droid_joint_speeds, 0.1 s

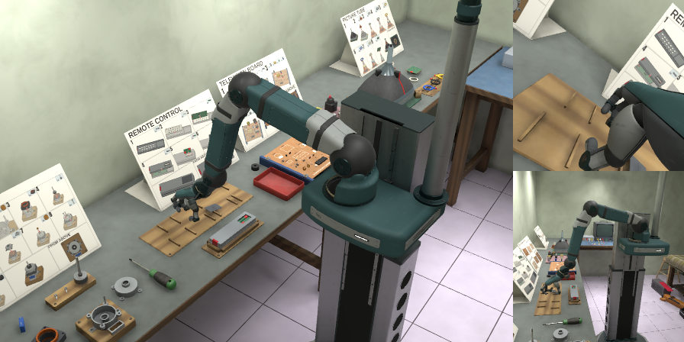R joints 85 69 97 -24 10, 133 -568 40, 11 -1 -99, -5 -100 1, 30, tips 16 16 107, 16 78 107, 6 44 75. Torso joints 781. Base. Camera 1228 672 1369, -63 -53 -57, -65 76 1

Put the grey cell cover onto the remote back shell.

[0.00, 0.00, 0.00, 0.00, 0.00, 0.69, 0.000, 0.000, 0.000, 0.000, 0.000, 0.000, 0.000, 0.000, 0.000, 0.000, -0.243, 0.000, 0.00]
